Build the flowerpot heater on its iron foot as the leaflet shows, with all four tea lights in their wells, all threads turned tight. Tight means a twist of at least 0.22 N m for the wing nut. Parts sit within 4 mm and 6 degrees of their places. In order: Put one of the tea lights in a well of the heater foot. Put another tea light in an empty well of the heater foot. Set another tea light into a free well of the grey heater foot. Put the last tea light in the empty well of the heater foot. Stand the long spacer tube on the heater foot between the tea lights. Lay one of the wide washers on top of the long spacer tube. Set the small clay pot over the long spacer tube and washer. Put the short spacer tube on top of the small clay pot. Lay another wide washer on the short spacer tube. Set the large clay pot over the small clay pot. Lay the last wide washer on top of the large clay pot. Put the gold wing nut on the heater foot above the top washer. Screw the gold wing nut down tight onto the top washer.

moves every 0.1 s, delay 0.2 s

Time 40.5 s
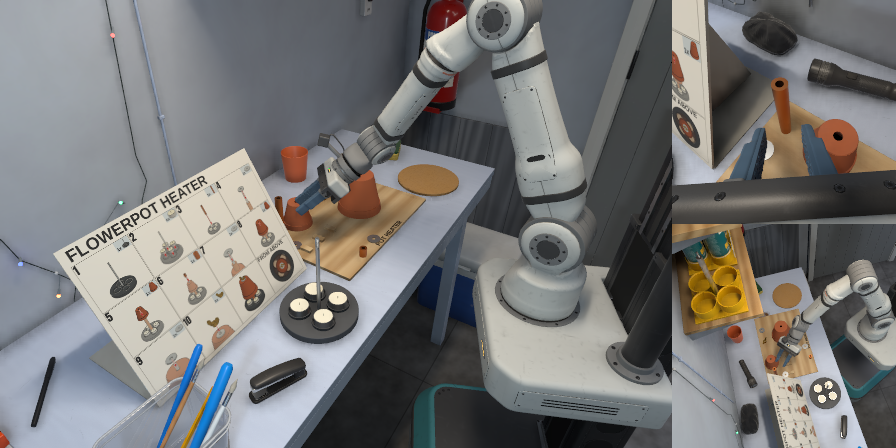C535 R476652483424564491488500599035e568541454

hold
R495502499
R489506498
R483509498
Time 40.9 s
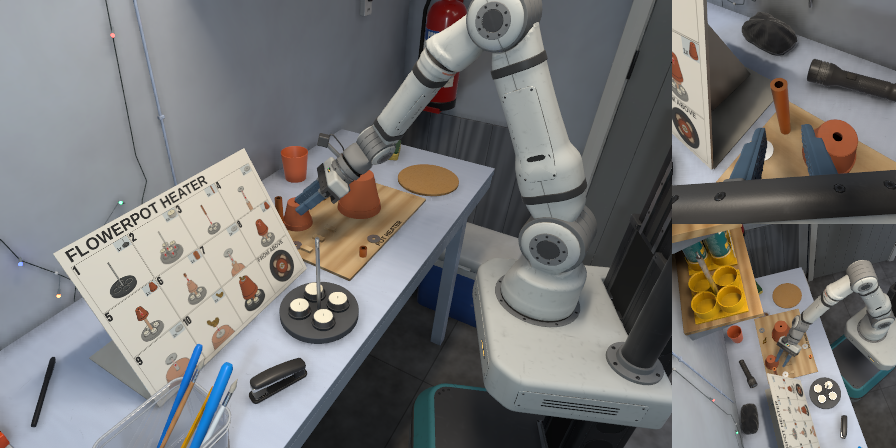C535 R476652483424564491488500599035e568541455

R480510498
R479510498
R481510498
R484508498
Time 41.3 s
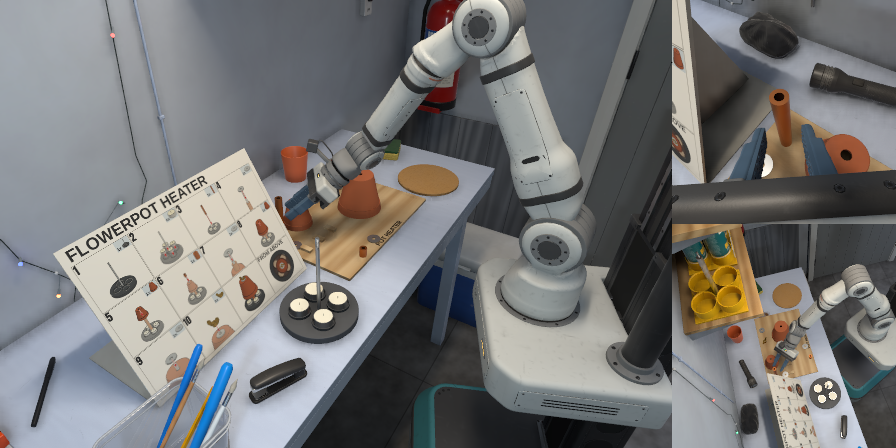C535 R469656482424564491488500599035e563544456

R487507498
R491504499
R495502500500500501477
hold
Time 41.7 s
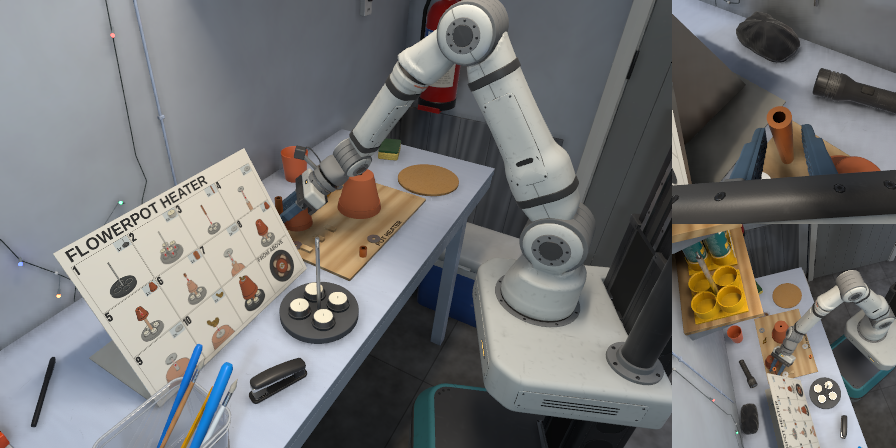C535 R463659481424564491488500599035e557547457

R500500500500500500500
R500500500500500499500
hold
hold
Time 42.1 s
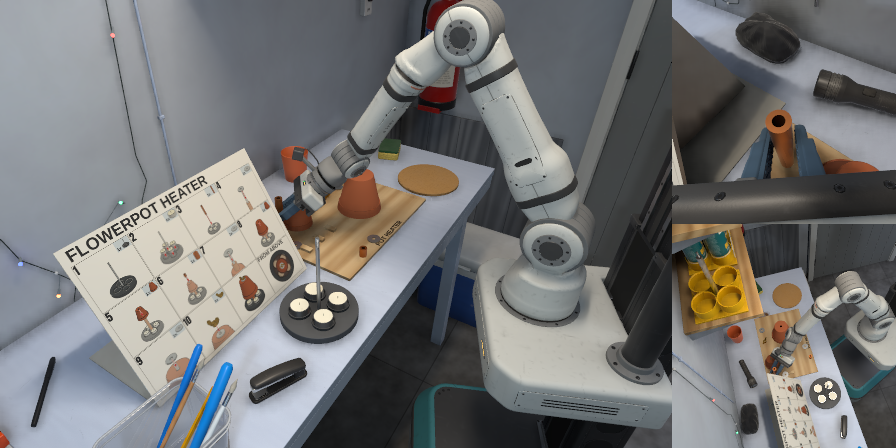C535 R462660481423564491488500599018e556548458

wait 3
R501491500
R502483499
R506474495
R512469489500498500500
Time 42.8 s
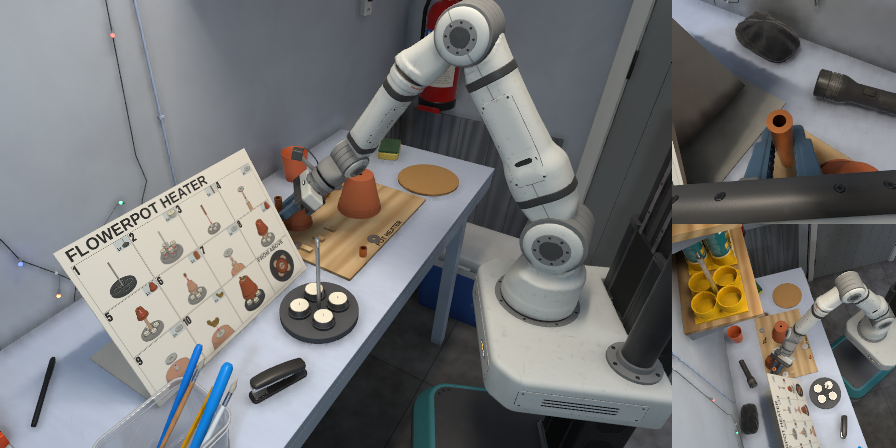C535 R462659481424564491488500599018e556548457

R520464481500493500500
R527461474500487500500
R529460470500483500500
R528461466500482500500
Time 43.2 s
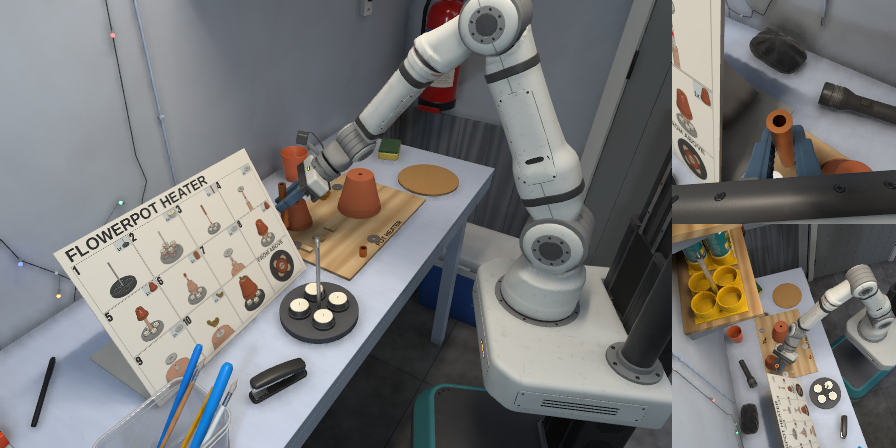C535 R467647477424564488485500599018e566541451

R525462462500481500500
R522464458500481500500
R516467454499481500500
R512470450499481500500
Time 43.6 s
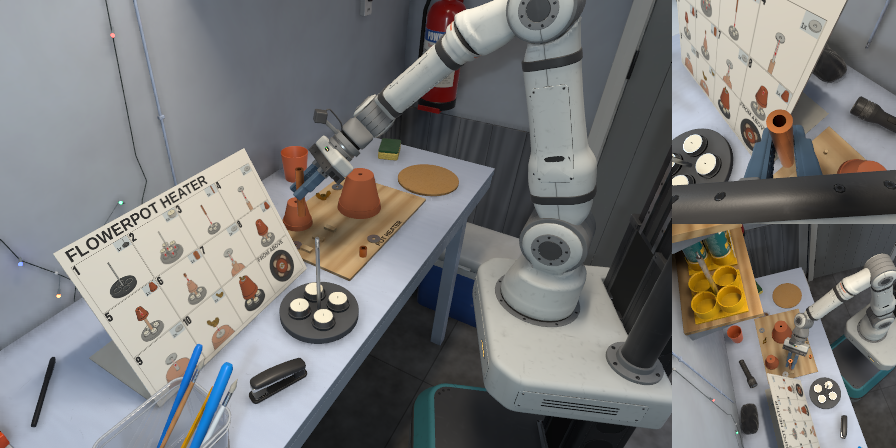C535 R478631464429564471462499592018e581534442

R507472447500481500500
R505474446500481500500
R505475446499481500500
R505477447499482500500
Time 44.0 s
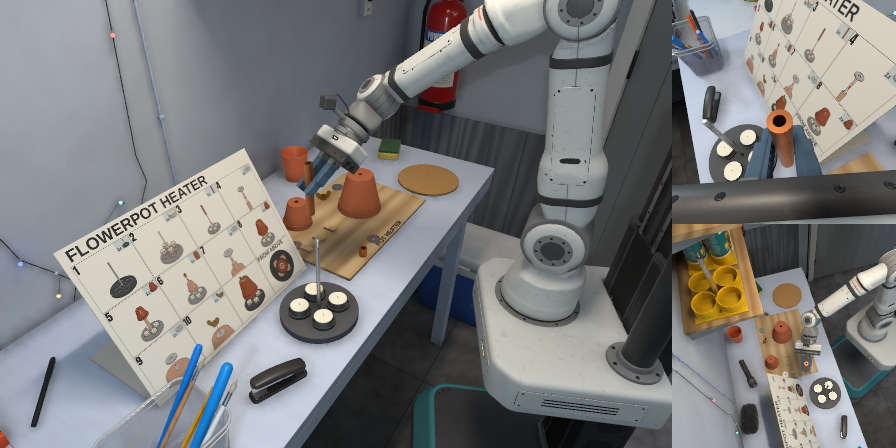C535 R484619444439564454439499579018e590532435

R508482453499487500500
R509489462500493500500
R508498476
R505505487
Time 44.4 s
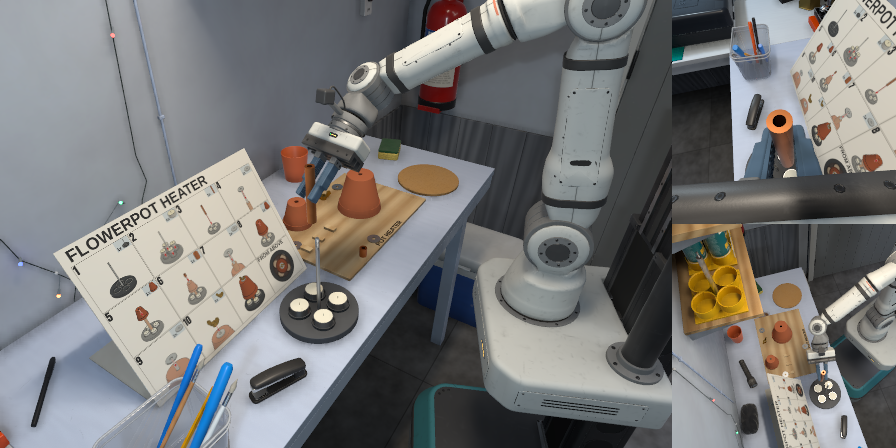C535 R487610423451564441423500563018e595531431

R501506496499499500500
R500502499
hold
hold
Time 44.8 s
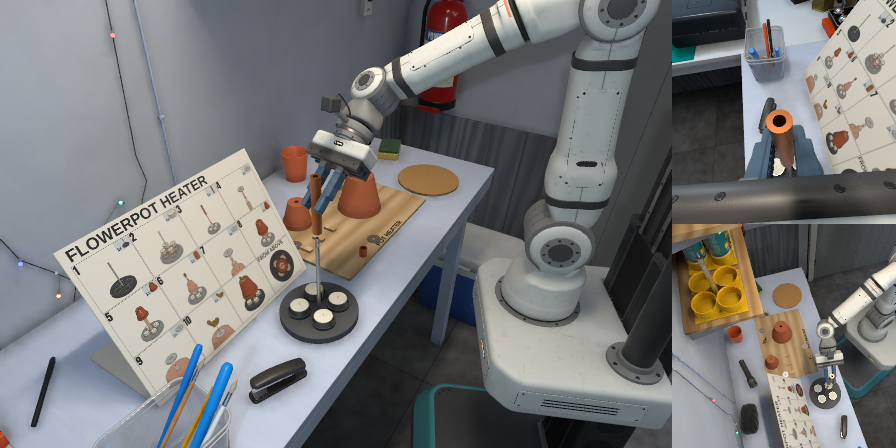C535 R489611417453564440421500561018e597531430

R500500500
R500502500
R500504500
R500505500
R500504500
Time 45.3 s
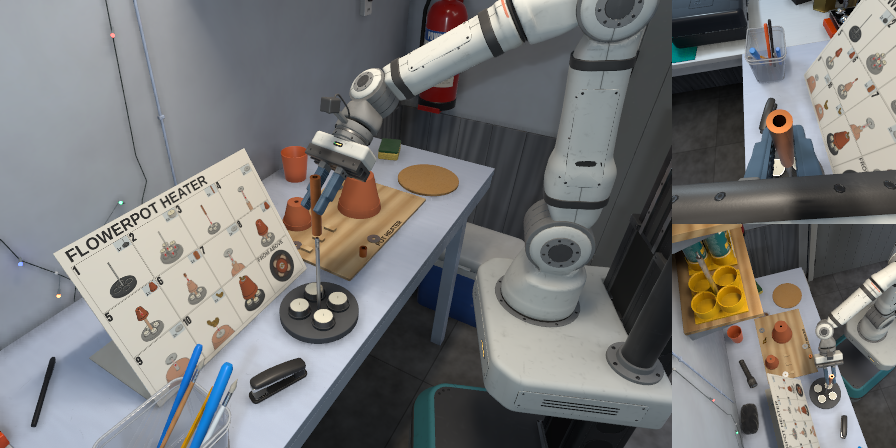C535 R489611417453564439421500561018e597531430

R500503500
R501503500
R501503500
R500502500
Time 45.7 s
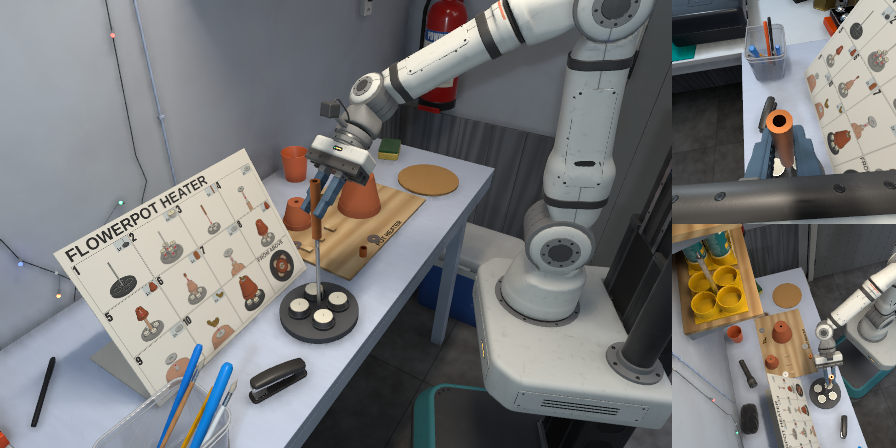C535 R489613417453564439421500561018e596531430

R500502500
R500502500
R500502500
R500502500
